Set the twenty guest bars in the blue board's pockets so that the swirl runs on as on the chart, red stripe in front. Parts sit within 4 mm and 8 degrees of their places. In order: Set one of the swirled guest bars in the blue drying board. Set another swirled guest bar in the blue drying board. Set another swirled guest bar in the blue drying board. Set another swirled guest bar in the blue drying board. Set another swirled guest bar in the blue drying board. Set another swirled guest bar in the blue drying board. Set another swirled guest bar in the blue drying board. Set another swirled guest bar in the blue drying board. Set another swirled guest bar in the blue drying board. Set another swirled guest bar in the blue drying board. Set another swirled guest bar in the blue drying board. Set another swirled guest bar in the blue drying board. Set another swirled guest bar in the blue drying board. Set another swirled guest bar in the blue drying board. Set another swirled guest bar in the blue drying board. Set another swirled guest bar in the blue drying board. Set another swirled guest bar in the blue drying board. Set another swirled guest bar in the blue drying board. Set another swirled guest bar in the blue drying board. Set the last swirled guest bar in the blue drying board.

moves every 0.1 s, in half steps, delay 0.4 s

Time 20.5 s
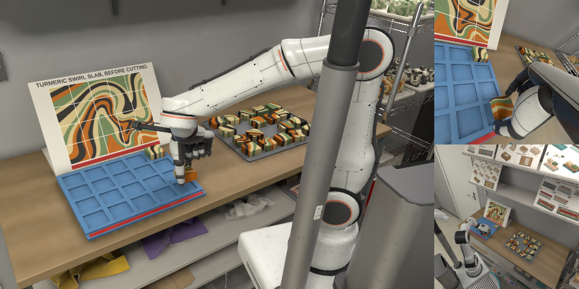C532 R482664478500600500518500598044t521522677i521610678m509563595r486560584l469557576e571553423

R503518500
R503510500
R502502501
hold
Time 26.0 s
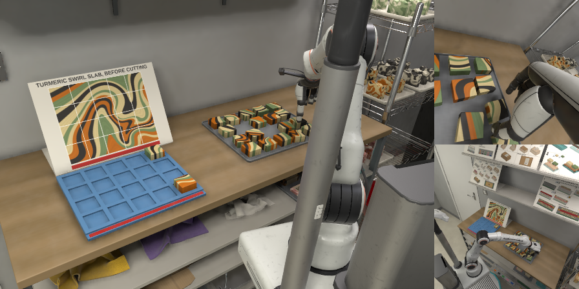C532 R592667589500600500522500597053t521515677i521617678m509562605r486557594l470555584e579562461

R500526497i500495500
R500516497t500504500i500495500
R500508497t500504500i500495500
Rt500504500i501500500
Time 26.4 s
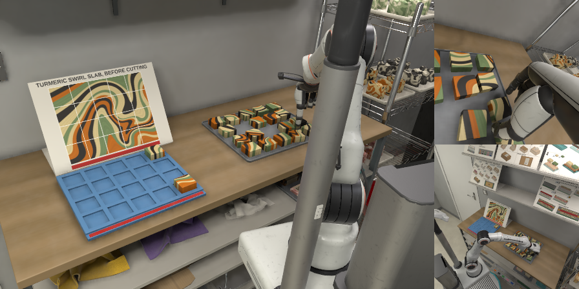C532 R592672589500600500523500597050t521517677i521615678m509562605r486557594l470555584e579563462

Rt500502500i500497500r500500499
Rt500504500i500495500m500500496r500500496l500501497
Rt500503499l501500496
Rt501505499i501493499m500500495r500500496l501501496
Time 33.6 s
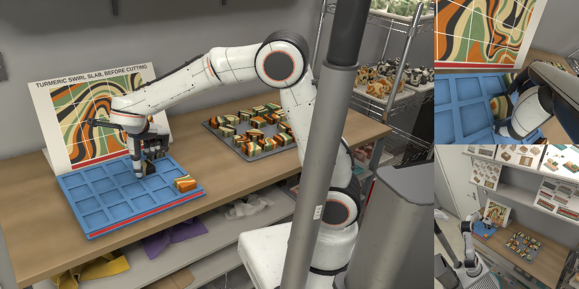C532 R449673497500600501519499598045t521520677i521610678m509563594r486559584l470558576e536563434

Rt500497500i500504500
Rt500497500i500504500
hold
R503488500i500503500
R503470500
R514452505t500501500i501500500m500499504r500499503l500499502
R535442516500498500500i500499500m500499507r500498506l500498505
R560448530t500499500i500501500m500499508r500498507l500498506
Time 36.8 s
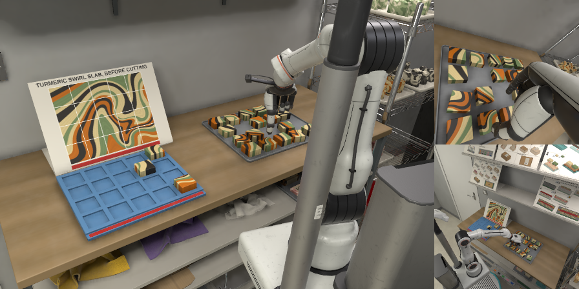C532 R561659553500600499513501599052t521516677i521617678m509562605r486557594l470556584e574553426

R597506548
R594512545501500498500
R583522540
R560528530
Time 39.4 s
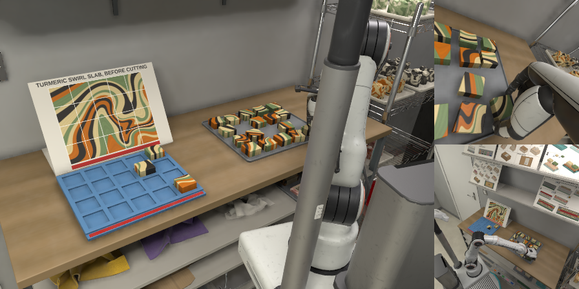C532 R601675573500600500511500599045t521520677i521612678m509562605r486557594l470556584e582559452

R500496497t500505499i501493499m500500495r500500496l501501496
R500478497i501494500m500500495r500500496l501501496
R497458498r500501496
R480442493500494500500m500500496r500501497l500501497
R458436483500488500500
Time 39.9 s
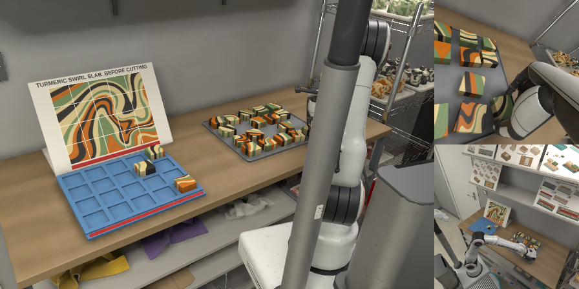C532 R601675573500600500511500599044t521521676i521610678m509562601r486557590l470556581e582559452

R430448473500482500500m500501498r500502498
R410468463499476502500
R400486460499474502500
R399492461499472502500
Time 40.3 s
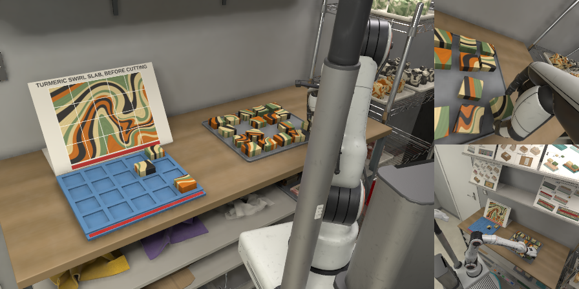C532 R598666572501600500508500600043t521521676i521610678m509562596r486558585l470557577e580556445

R397496460499472502500
R399498461498474503500
R398500459498472503500
R400500460498472503500
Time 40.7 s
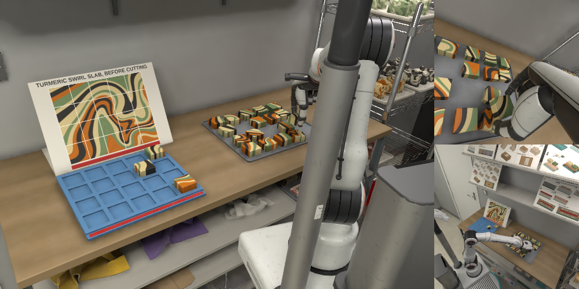C532 R581660565501600501493499600044t521521676i521610678m509563594r486559584l469558576e577554438

R400498460500474503500
R399500461500474503500
R397500460498472503500
R399498461498472503500
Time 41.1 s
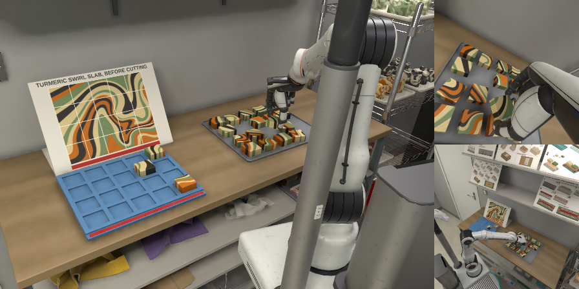C532 R559660557501600500472500596044t521521676i521610678m509563594r486559584l469558576e575554431

R399498461499474504500
R400500460499474504500
R400500460498474503500
R397498460498472503500t501506500
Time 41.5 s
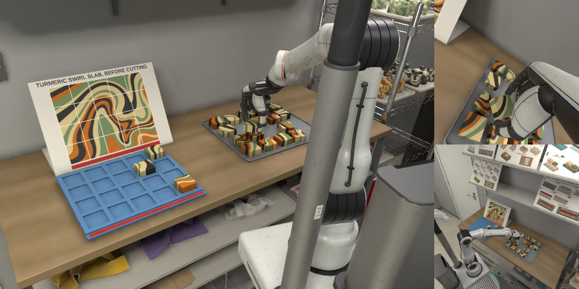C532 R537660548502600501453500588044t521521676i521610678m509563594r486559584l469558576e574553428

R399498461500472503500
R399500461500474503500
R399498461498474503500
R399498461498472503500
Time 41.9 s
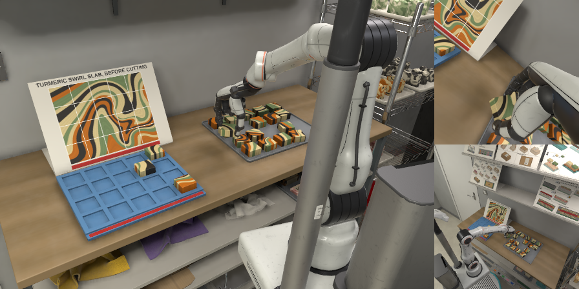C532 R512660539501600500435501576044t521521676i521610678m509563594r486559584l469558576e572553429

R400498460499472504500
R397498460499474504500
R397498460499474504500
R402500461499474504500
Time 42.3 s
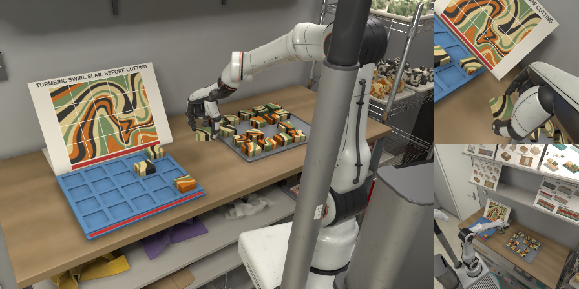C532 R490660530502600500421501561044t522521677i521610678m509563594r486559584l469558576e567554434

R399500461499472504500
R402502461498474503500
R406506465498476503500
R418510469499478504500
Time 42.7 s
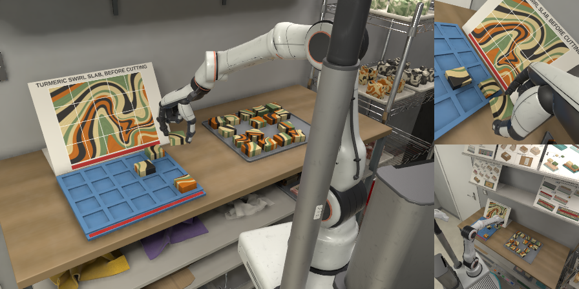C532 R467660522502600501410501543044t522521677i521610678m509563594r486559584l469558576e559556439

R441516476499484504500
R466516485500490503500
R485510494
hold
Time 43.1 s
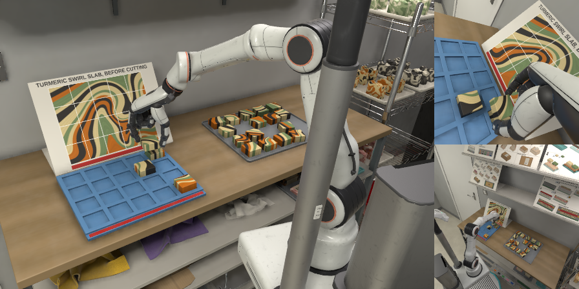C532 R446661514502600500403501525044t522521677i521610678m509563594r486559584l469558576e549560445

hold
hold
R501498498499500502500
R501500498
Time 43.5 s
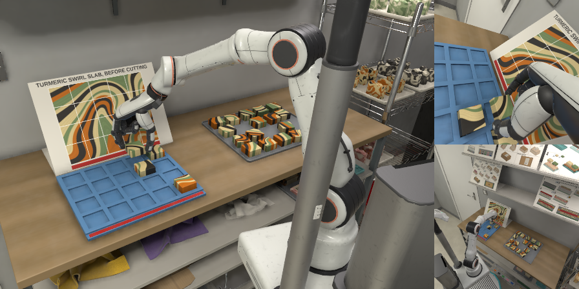C532 R439664511501600501402501519044t522521677i521610678m509563594r486559584l469558576e545562447

R502518501
R503536502
R503538500
R503530500
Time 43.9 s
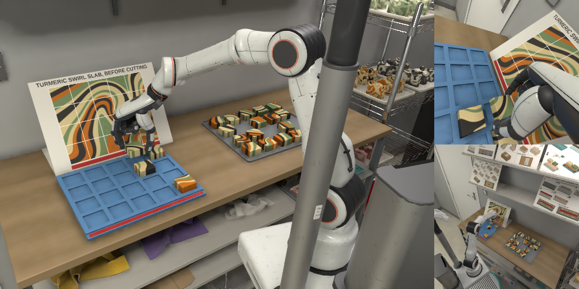C532 R439664511500600500402500519044t522521677i521610678m509563594r486559584l469558576e545562447

R503518500
R503508500
R504502498
hold
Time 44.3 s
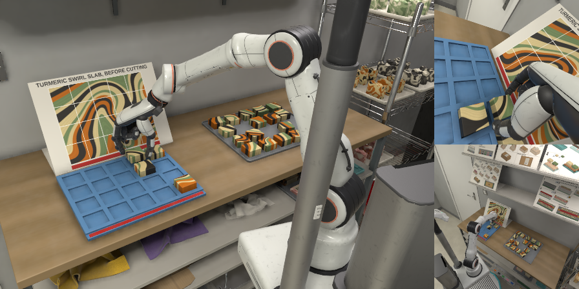C532 R439671511500600500402500518044t522521677i521610678m509563594r486559584l469558576e543564449

R503502500500498500500
hold
hold
Rt500504500i500496500
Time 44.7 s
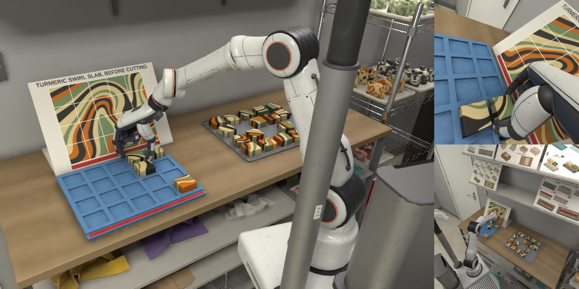C532 R439673512500600500402500519044t522521677i521610678m509563594r486559584l469558576e543564449

Rt500501500i500499500
Rt500499500i500501500
Rt500499500i500501500
Rt500498500i500502500
Rt500498500i500503500
Rt500497500i500504500
Ri500504500
R502498497
R502480497i500503500
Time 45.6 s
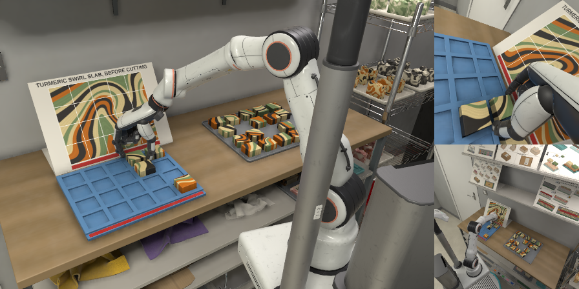C532 R439673512499600500402500518049t522518677i521613678m509563594r486559584l469558576e543564450

R506460499500502500500t500497500i500504500m500500501r500500501l500500501
R530444507500510500500t500498500i500502500m500499506r500498504l500499502
R556442515500520500500t499499500m500499508r500498507l500500504
R580454520500530500500t499501500m500500507r500499507l500500504
R595472524501536498500m500500505r500500503l500500502
R599488525500538497500r500500503l500500502
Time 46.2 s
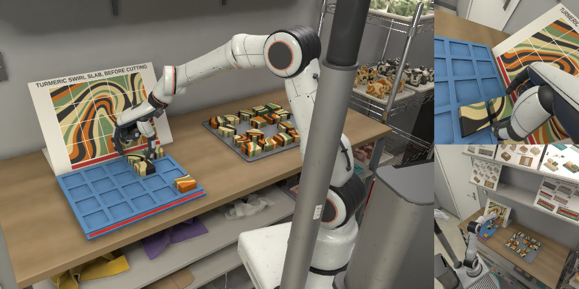C532 R439669511500600500402500518052t522516677i521616678m509563594r486559584l469558577e544563448

R599494525500538497500l501500502
R601496526501538498500
R601498526501536498500l501499501
R602500527501538496500l500499501
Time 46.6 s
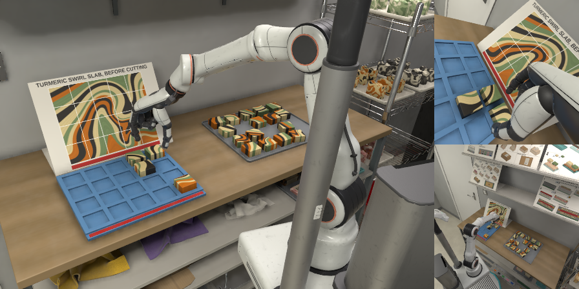C532 R455660516499600500408499539053t521516677i521617678m509562604r486557592l469557581e556557440

R602500527501538496500l500499501
R600500527501536496500l500499501
R602500527500538497500
R601500526500538497500
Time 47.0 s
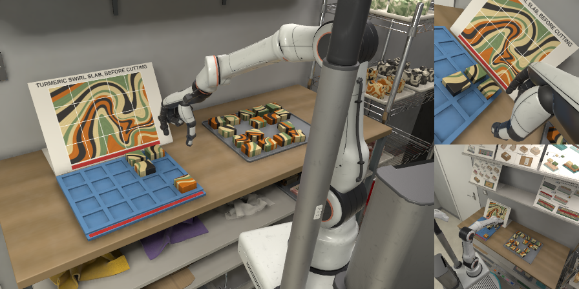C532 R476659522498600500423498563052t521516677i521617678m509562605r486557594l470557583e567554432

R602498527501538496500
R600500527501538496500
R600500527501538496500
R600500527501538496500
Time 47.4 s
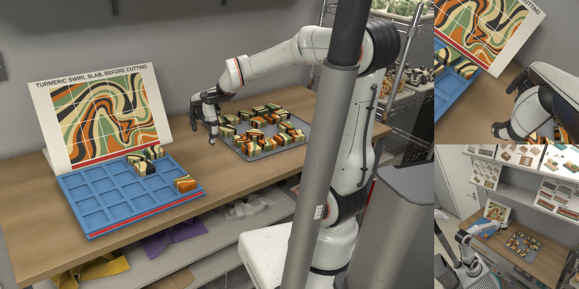C532 R498659528498600500444499583052t521516677i521617678m509562605r486557594l469555584e573553424

R602502527501538496500
R602504527501538496500
R600508527499538494500
R594516525498536496500
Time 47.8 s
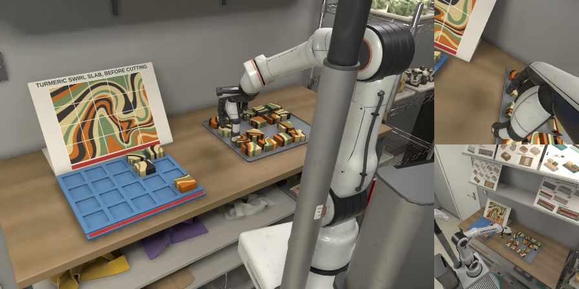C532 R522659534498600500473500596052t521516677i521617678m509562605r486557594l469555584e577553418

R583524522500530497500
R558530513501520496500
R532530507501512496500
R513520502
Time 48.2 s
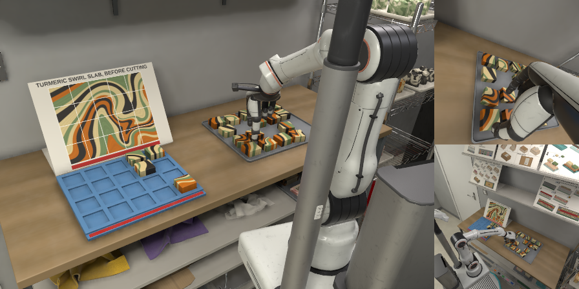C532 R544661540499600500502500600052t521516677i521617678m509562605r486557594l469555584e576553418

R504506501502502497500
hold
hold
hold
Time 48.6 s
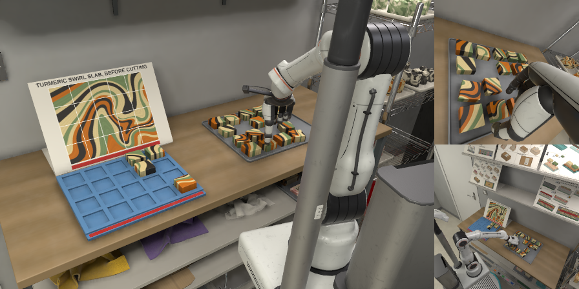C532 R554667543499600499515501599052t521516677i521617678m509562605r486557594l469555584e575553421

hold
R503500500
hold
R503500500
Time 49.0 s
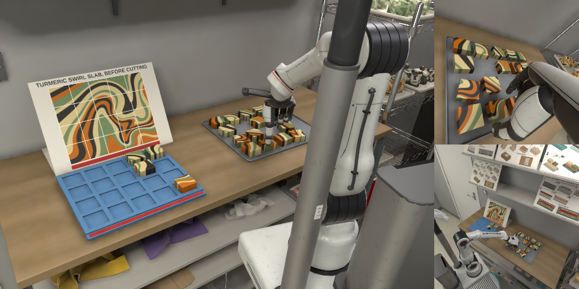C532 R555667543500600500516500599052t521516677i521617678m509562605r486557594l469555584e575553421

hold
hold
R498516499500504500500
R498532499500506500500t500502500i500497500
R500534497t500505500i500495500
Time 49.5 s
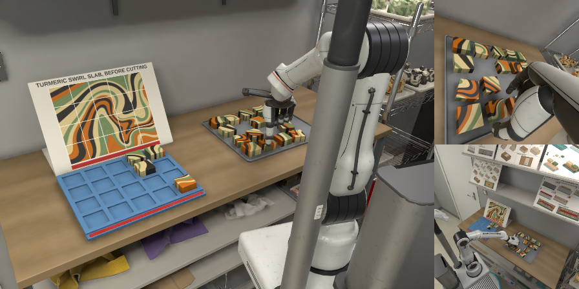C532 R555667543500600500516500599052t521516677i521617678m509562605r486557594l469555584e575553421

R500526497i500495500
R501516498t500504500i500495500
R501506498t500504500i500495500
R501502498t500504500i500501500
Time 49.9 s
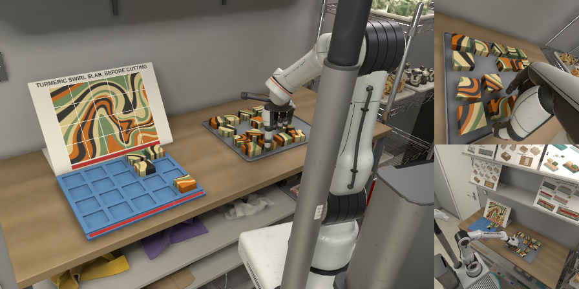C532 R555673543500600500519500598049t521518677i521614678m509562605r486557594l469555584e574553425

Rt500501500i500498500
Rt501503500i501494500m500500496r500500496l501501497
Rl501501496
R500496500t500505499i500493499m500500495r500500496
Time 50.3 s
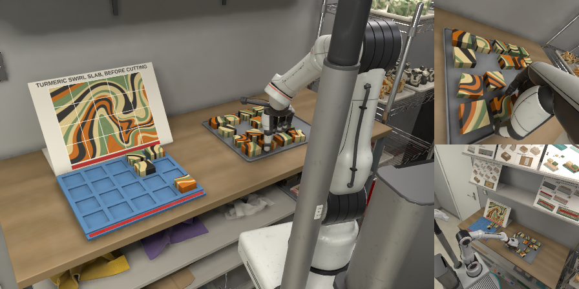C532 R555675543500600500519500598044t521521677i521611678m509562605r486557594l469555584e574553426

R500480500m500500495r500500496l500501497
R498460496t500506499r500500496l500501497
R485440486i501496500m500501496r499501496l500501497
R467436470l500501498
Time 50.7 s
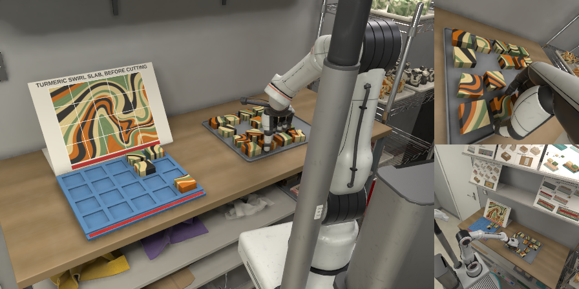C532 R555675543500600500519500598043t521521677i521610678m509562600r486557590l470556581e574553426

R444448451
R428472436i500494500r500502498l501500499
R419486431
R418494429
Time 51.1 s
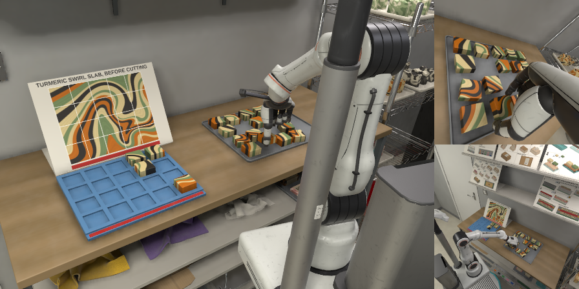C532 R551664540500600501519499598044t521522676i521610678m509563595r486558585l469558577e576553417

R418498429
R417500428496498502500
R418502429
R417502428
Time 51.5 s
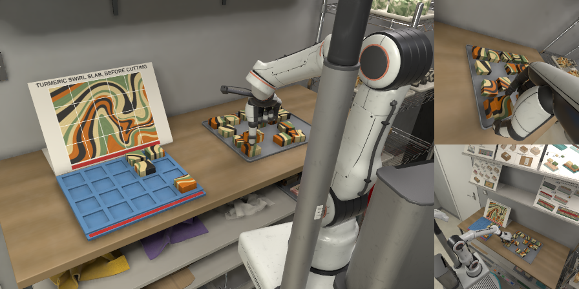C532 R534659526501600502519498598044t521522676i521610678m509563595r486559584l470558576e582554410

R417502428
R418502429
R417502430
R417500430
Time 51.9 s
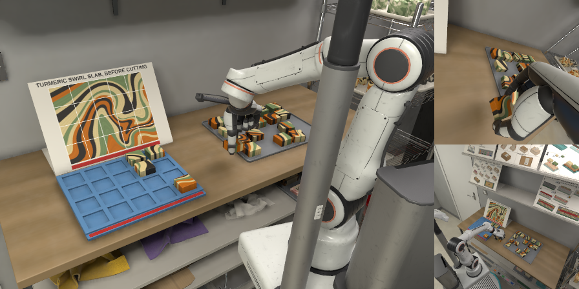C532 R518659512501600502519498598044t521522676i521610678m509563595r486559584l470558576e585554411

R420500430
R418502429
R418504429
R419504432497498500500
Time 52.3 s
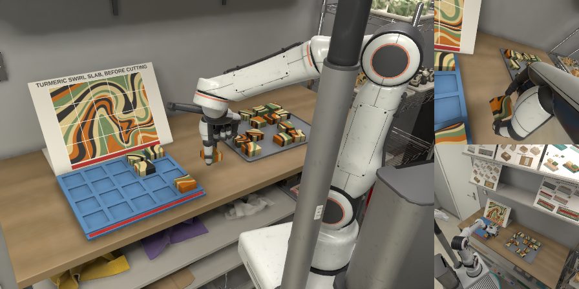C532 R500659496501600502519498598044t521522676i521610678m509563595r486559584l470558576e583554417

R424508435
R435512444
R453518460
R472520474
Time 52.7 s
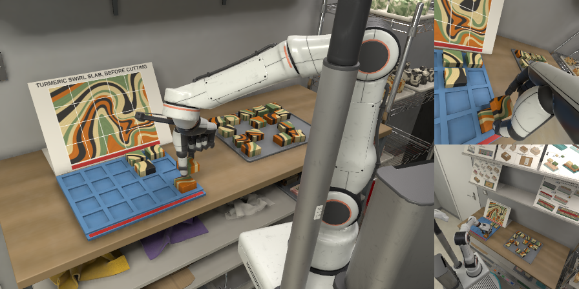C532 R482660480500600502519498598044t521522676i521610678m509563595r486559584l470558576e574553422

R488514489
hold
R502498501
hold
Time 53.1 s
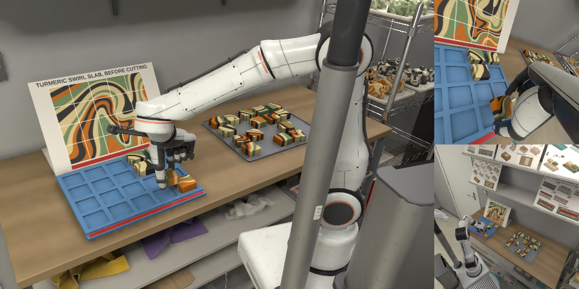C532 R469664469501600501518499598044t521522676i521610678m509563595r486559584l470558576e560554423

R500500500
R501516498
R501534496499502502500
R500538497
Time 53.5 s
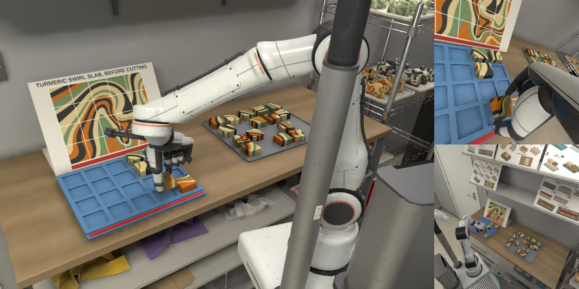C532 R468664469500600501518499598044t521522676i521610678m509563595r486559584l470558576e559554424

R501530498
R503518500500500500500
R503510500
hold
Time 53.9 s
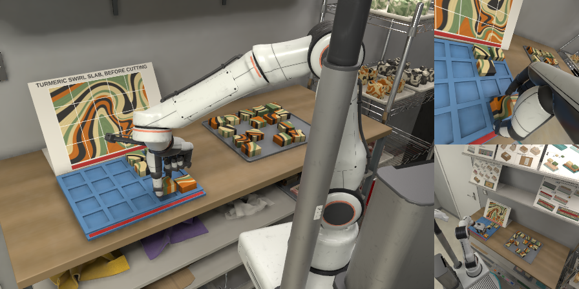C532 R467670468500600500519500598044t521522676i521610678m509563595r486559584l470558576e556555424

hold
R502500501t500504500i501496499
Rt500501500i500498500
Rt500499500i500501500
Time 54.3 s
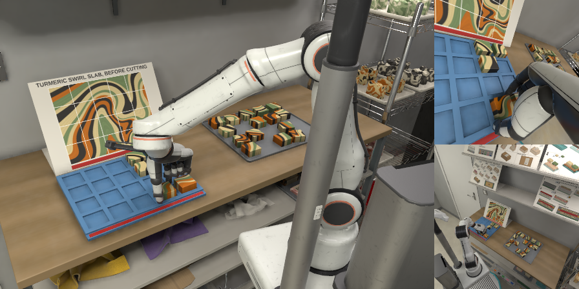C532 R468673468500600500519500598044t521522676i521610678m509563595r486559584l470558576e555555424

Rt500499500i500502500
Rt500498500i500502500
Rt500498500i500503500
Rt500497500i500503500
Rt500499500i500503500
R503496500i500502500
R503480500
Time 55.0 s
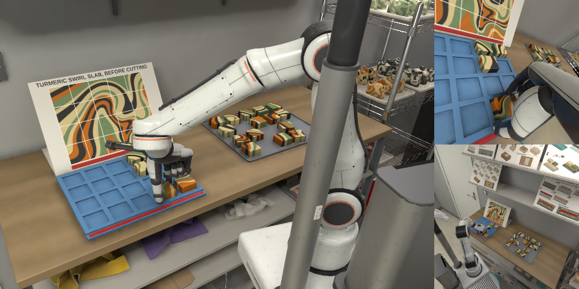C532 R467673468500600500519500598050t521518677i521614678m509563595r486559584l470558576e555555424

R505462504m500499504r500499503l500499502
R514448521i500499500m500499507l500498506
R528444543500500497500t500498500i500502500m500500508
R542456567r500500503l501499505
R550474583500502497500m500500503
R556486589501502496500m500500502r500500503l501500502
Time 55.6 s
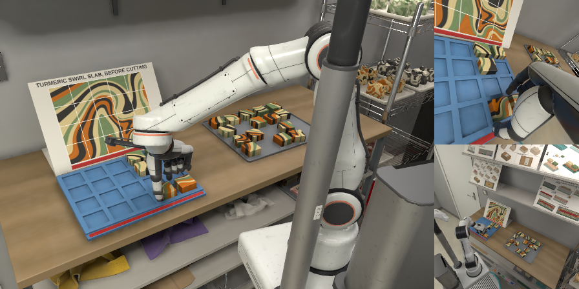C532 R468669468500600500519500598050t521518677i521616678m509562596r486559584l469558576e557555424

R556492589501500496500r500500503
R555498589r500500503l500500501
R557500590502502497500
R557500590502502497500r500499502
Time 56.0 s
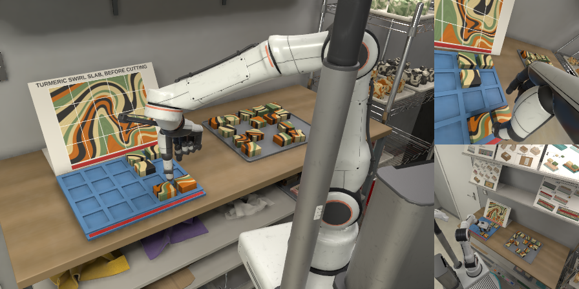C532 R477659484502600499519501598052t521516677i521617678m509562604r486558589l470556583e567553424

R557498590502502497500
R557498590504500495500
R557500590504500495500
R557500590
